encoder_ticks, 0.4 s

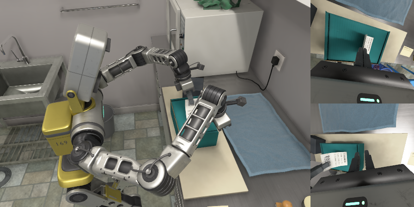R joints 111 43 -83 79 -78 90 33, 545 -205 1118, 31 25 -92, 14 -97 -21, 16. L joints 107 11 -77 76 -86 93 63, 499 -25 1095, 24 -21 -95, -9 -98 19, 0. Torso joints 350. Base. Camera 225 -728 1746, 12 74 -66, 98 -21 -6
3314,2532,1102,2942,1158,3076,2426,16,3260,2178,1175,2912,1066,3106,2767,0,350,0,0,2048

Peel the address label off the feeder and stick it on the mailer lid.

3314,2532,1102,2942,1158,3076,2426,16,3284,2103,1091,2873,1023,3182,2747,0,350,0,0,2048
